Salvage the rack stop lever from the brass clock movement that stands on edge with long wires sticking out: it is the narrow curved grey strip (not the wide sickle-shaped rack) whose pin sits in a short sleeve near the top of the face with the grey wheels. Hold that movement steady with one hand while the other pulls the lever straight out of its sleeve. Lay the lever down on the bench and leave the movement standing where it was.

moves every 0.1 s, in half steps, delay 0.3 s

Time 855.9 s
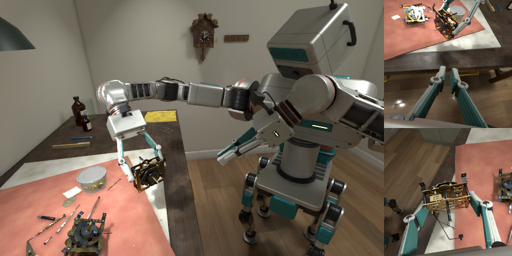C524 R469589365546572448425499434087e472559475 L522578363429569514516497599012e639561317

R521496502501454502500 L435524516502508499500
R521496502500452500500 L447530513
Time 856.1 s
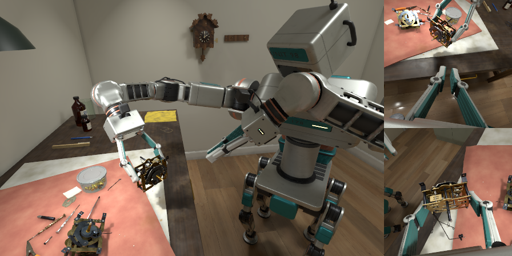C524 R470589366553572454435499424087e474558469 L514577365430569518521496598012e632562320

R522496501500454500500 L457534510501504502500
R531496497500466500500 L469534509
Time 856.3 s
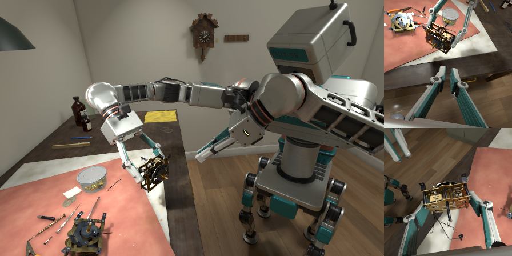C524 R472589366558572462446499416087e475556463 L508578366431570520524495597012e626563324

R539494494 L478530505
R531496495 L489518505
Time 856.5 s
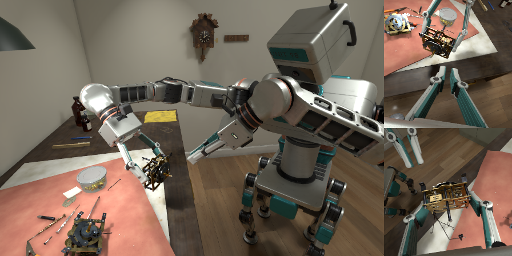C524 R474589366563572470458499409087e478555455 L503581367432570522526494596012e621565327

R517496499500498500500 L495508502
hold
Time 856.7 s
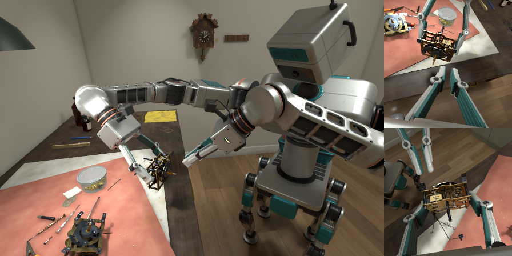C524 R476588366566572478470499405087e481554448 L499584368432570523527494596012e619567328

L500502500
hold
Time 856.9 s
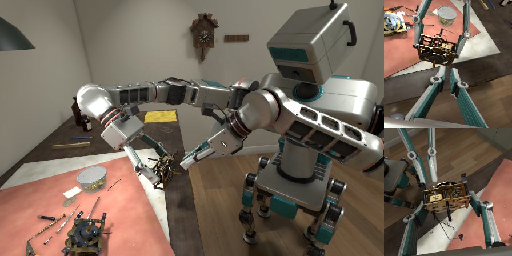C524 R479588366566572480473499404087e482553448 L498586369432569523527494596012e618569329

R500498500 L500500500
L498508501
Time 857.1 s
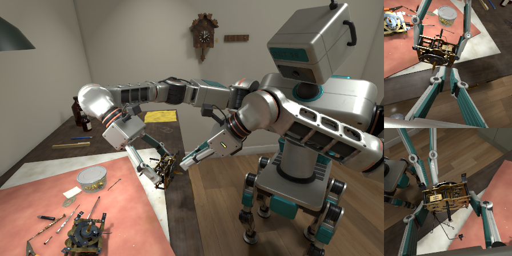C524 R480588365566572480473499404087e481553448 L498586369432569523527494596012e618569329

L496516502e501504497
L493522503501500502500e499508498
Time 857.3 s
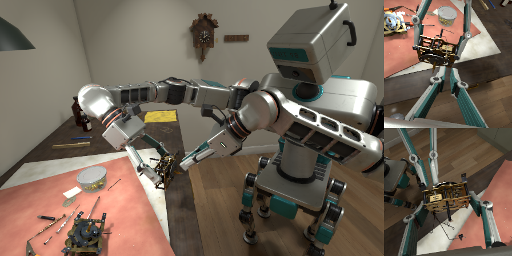C524 R480588366566572480473499404087e481554448 L498586369432569523527495596012e618569329

L492522501
L488518503
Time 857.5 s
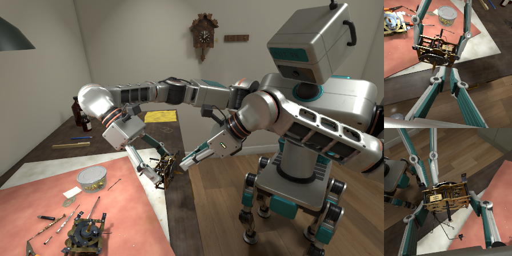C524 R480588365566572480473499404087e481553448 L498587369432569523527495596012e618569329

L488514503
L486512504
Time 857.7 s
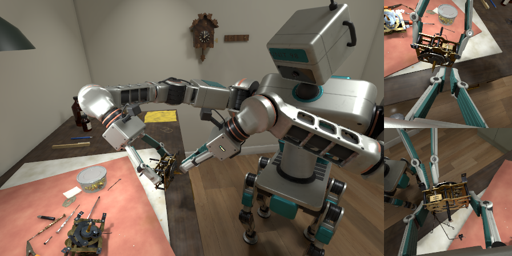C524 R480588365566572481473499404087e481554448 L497589369431569523527494596012e618570329

L486508504
L489502505
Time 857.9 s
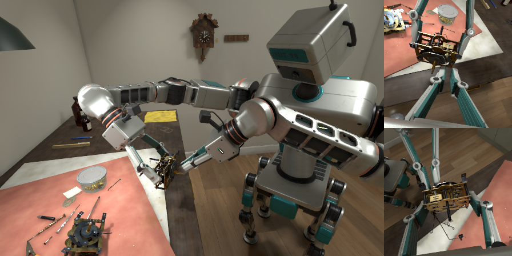C524 R480588365566572480473499404087e481554448 L496590369431569523527495596012e618571329

L491498504
hold
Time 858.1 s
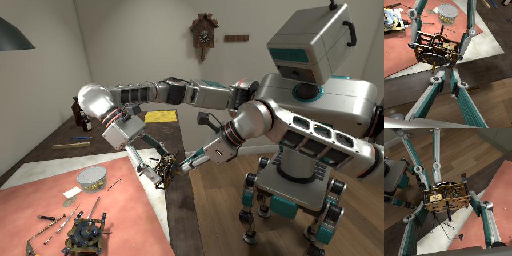C524 R480588365566572480473499404087e481554448 L495591369431569523527494596012e617571330

hold
hold
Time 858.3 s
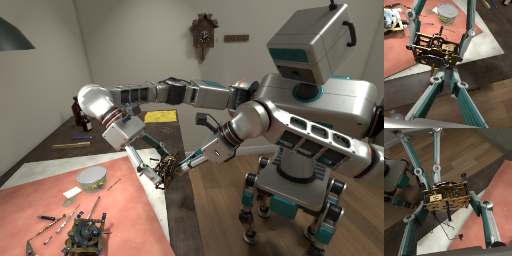C524 R480588365566572480473499404087e481554448 L494592370431569523527494596012e616572330

L498498501
hold
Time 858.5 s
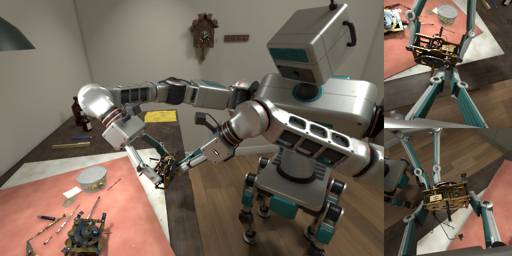C524 R480588365566572480473499404087e481554448 L493591370431569523527494596012e616571331

hold
L498498501
L498498501498500501488
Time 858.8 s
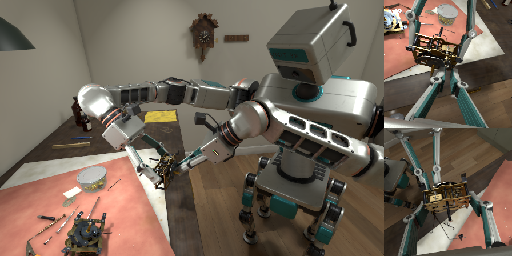C524 R480588365566572480473499404087e481554448 L493591370431569523527494596012e615571331

hold
hold
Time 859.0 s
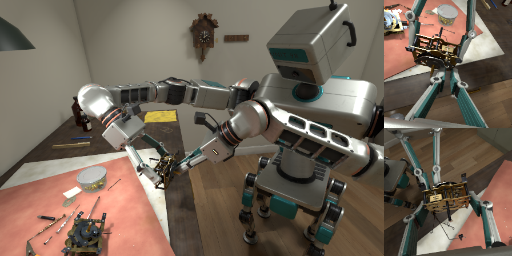C524 R480588365566572480473499404087e481554448 L493591370431569523527494596012e615571331

L500500500
hold
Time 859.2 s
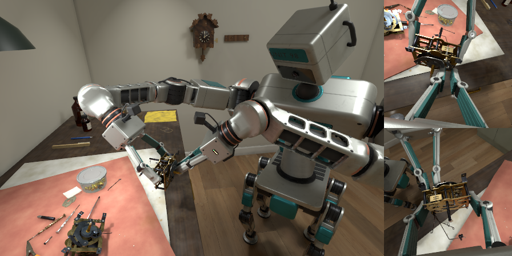C524 R480588365566572480473499404087e481554448 L493591370431569523527495596012e615571331

hold
hold
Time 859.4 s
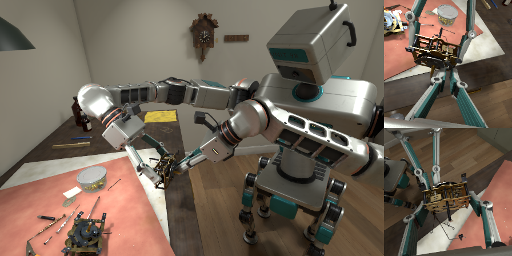C524 R480588365566572480473499404087e481554448 L493591370431569523527495596008e615571331

hold
hold
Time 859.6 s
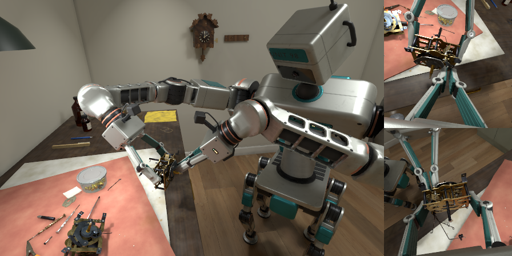C524 R479588365566572480473499404087e481554448 L493591370431569523527495596006e615571331

hold
hold
